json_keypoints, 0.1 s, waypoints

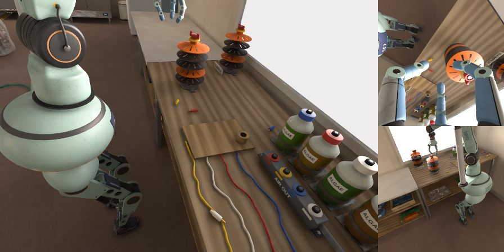R 400 154 1136, 0 0 -100, 100 -8 0, 56, tips 0 -36 146, 31 18 147, -32 18 146. Base. Camera 6 -614 1324, 44 60 -67, 85 -51 10
{"arm": {"points": [399.2, 154.9, 1255.6, 361.8, 157.6, 1135.5, 437.5, 151.3, 1135.8], "thumb": [0.0, -36.3, 146.1], "index": [30.8, 17.8, 146.6], "middle": [-31.5, 17.8, 146.5]}, "base": [0.0, 0.0, 0.000]}

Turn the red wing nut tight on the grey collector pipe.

{"done": true}
